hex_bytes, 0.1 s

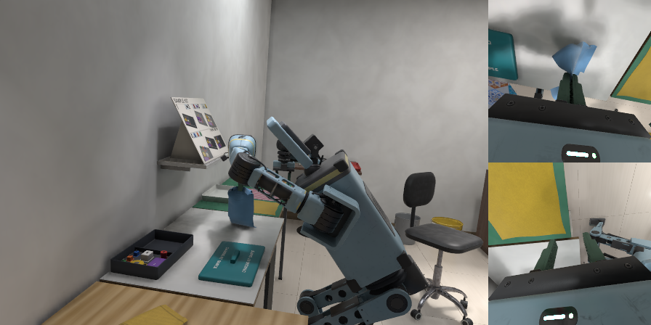R 226 432 1964, 0 100 -1, 100 0 -9, 50. L 6 399 1681, -1 100 -1, 21 1 98, 3. Base. Camera 1352, 1 16 99, 100 -6 0

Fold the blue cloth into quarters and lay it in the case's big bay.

8008008008008008008BC7FD7B86F9800800800FE1800800800
